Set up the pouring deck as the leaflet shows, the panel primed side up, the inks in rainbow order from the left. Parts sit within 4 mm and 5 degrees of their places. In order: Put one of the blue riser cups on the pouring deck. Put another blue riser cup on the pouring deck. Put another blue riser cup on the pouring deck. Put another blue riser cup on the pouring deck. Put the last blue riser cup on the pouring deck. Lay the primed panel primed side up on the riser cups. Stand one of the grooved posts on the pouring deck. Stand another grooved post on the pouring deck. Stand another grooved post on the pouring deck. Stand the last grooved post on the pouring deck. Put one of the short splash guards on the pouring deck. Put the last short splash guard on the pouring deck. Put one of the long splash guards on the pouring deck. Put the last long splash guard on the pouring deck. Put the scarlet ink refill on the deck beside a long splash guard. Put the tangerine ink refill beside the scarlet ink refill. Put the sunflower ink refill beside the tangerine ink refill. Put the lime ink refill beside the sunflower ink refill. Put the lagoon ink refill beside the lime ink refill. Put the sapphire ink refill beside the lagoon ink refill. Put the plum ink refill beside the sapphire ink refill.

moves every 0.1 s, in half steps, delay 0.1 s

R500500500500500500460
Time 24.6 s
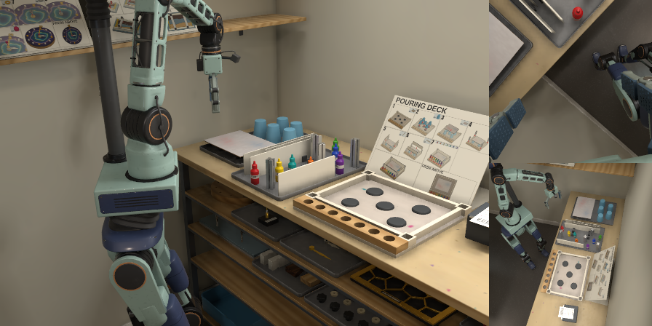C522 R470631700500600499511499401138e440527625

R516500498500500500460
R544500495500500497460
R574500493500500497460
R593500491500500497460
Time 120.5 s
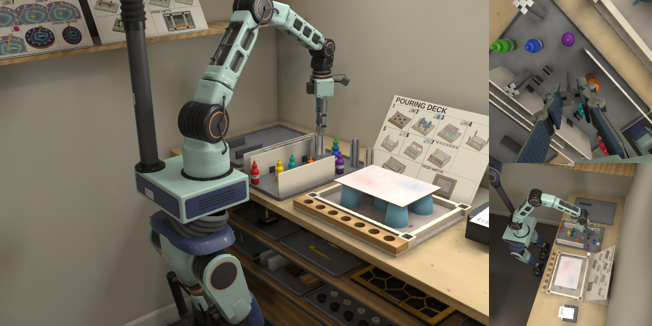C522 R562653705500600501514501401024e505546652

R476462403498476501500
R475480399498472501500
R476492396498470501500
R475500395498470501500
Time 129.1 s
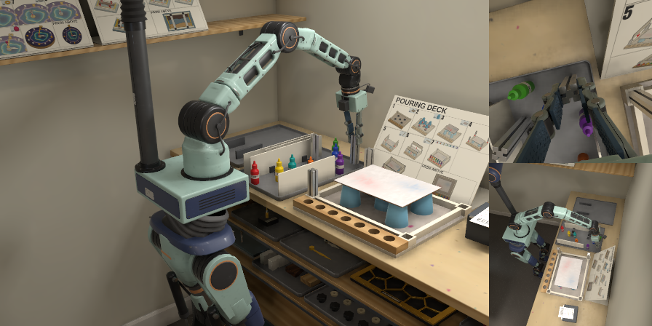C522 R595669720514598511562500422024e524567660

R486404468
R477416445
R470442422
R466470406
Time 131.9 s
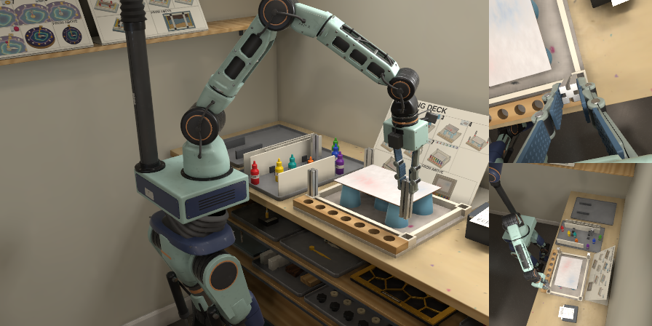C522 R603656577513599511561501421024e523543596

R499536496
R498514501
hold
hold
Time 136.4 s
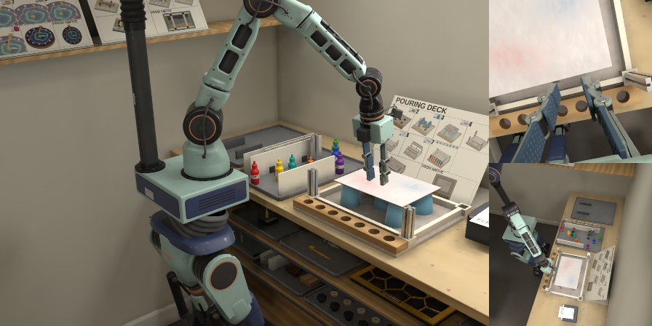C522 R588659608515598511563500423036e511535606

R456500599505478496500
R459498600505476496500
R461500603508474497500
R465500600508474497500
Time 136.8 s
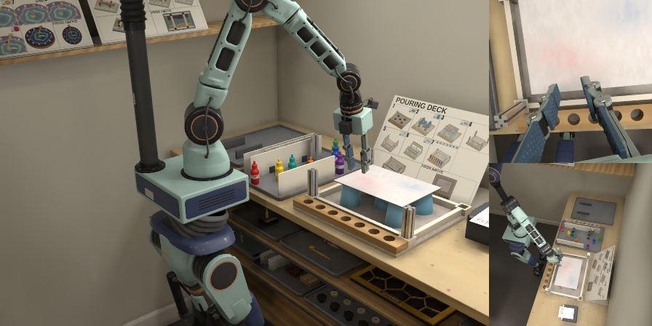C522 R578659630516597517575499434036e504531611

R465500605509472496500
R468498605508470494500
R471500606509468496500
R475500605510468497500
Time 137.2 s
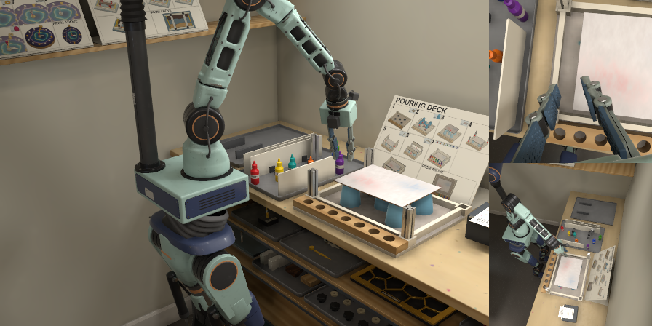C522 R571659653515596525588499452036e501531614

R476500607510468497500
R479500607510468497500
R483498609510470497500
R485500608510470497500
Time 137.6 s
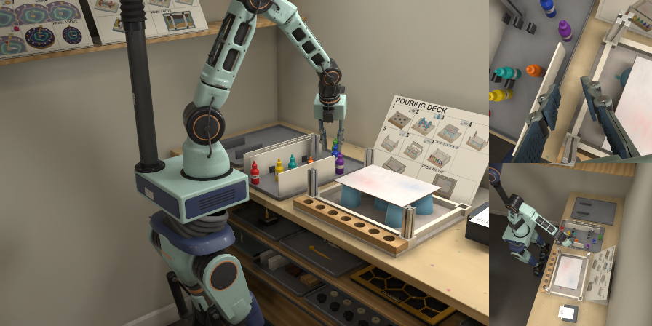C522 R566659676509593535597500474036e505533617

R486500609512470499500
R488498605512470499500
R490498609510470500500
R492500610510474500500
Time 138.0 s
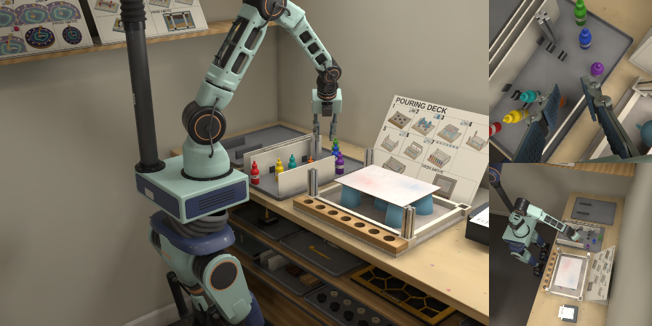C522 R564659700501590543600500497036e513538623

R489502607510476500500
R490502604509478498500
R491504606507480500500
R493512592507484500500
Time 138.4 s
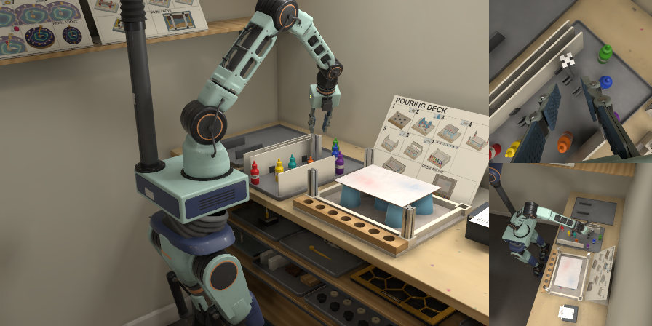C522 R561659723493588547599500515036e521546632

R495524558504490499500
R498522528
R500512510503498500500
R501502502
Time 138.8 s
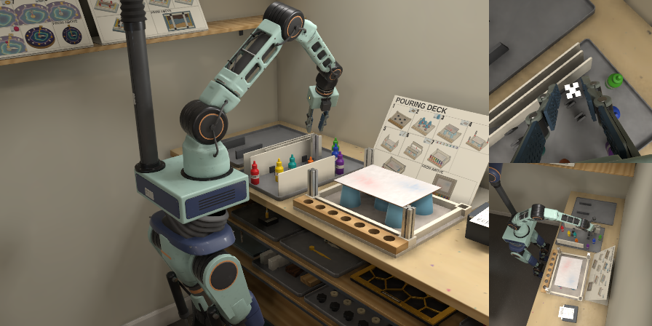C522 R560663735489587548597500522036e526554641

hold
hold
R498518501
R500534503
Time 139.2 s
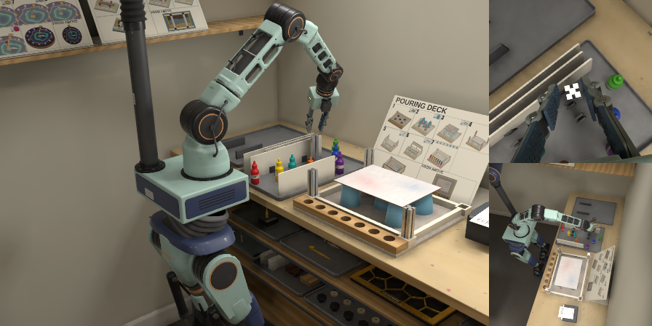C522 R560663735488587549597500523036e527554640

R501542502500498500500
R500536500
R500522500
hold
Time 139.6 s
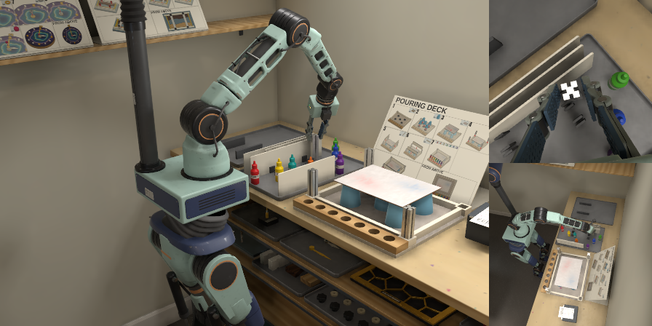C522 R560671735488587549597500524036e530559642

hold
hold
R502500499500500500476
hold
R500500500
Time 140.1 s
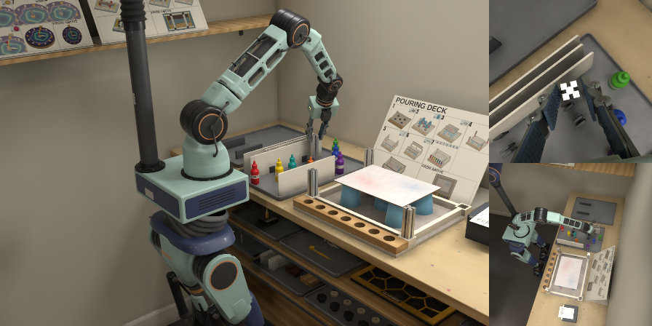C522 R560672735488587549597500524034e531559642

hold
hold
hold
R500496500
R500472500
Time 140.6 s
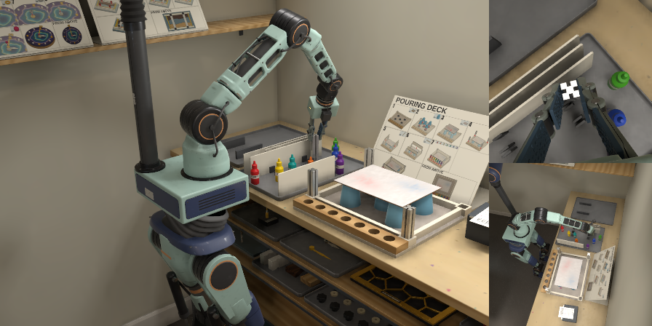C522 R560672735488587549597500524024e530559642

R500442497e471468494
R506416488500504500500e462454486
R512404476500506500500
R525414449500508500500
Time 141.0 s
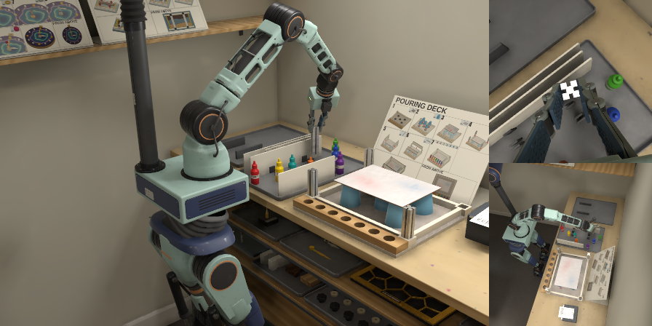C522 R561661734489586549598500522024e525553640

R538432427500512500500
R545454415500516500500
R550470409498518501500
R551484403498520501500
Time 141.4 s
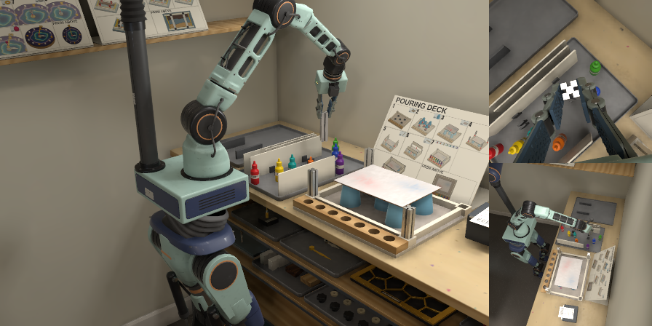C522 R568645720494586550599499513024e519543629

R551494403500522500500
R553498404500524500500
R555500403498526501500
R558500403498526501500
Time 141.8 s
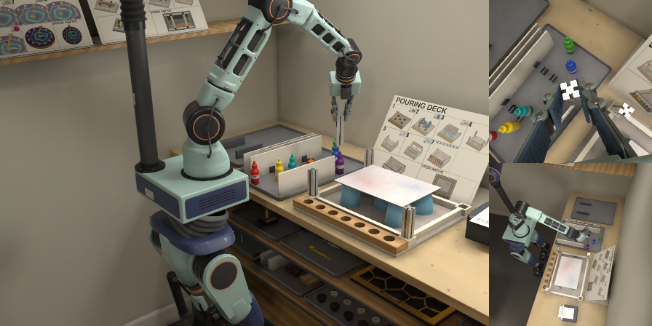C522 R580643699502586551600499496024e516539619

R561500403500526500500
R563500407500526500500
R565500410500528500500
R568500413500528500500
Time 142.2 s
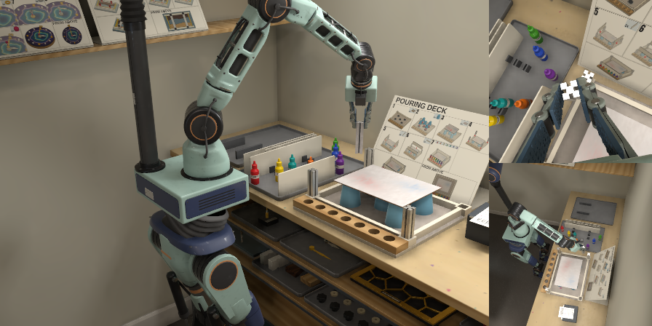C522 R593643678512586549597500477024e516538612

R571500414499528498500
R575500416499528498500
R576500417500528500500
R578500420500526500500
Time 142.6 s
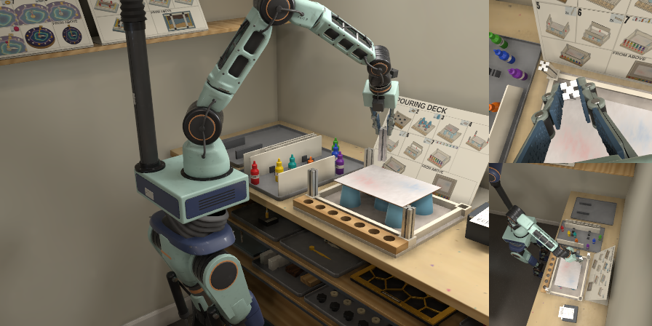C522 R608643659522586545590500457024e519539608

R580500424500526500500
R583500424499526498500
R583500427499526498500
R586502427499524498500
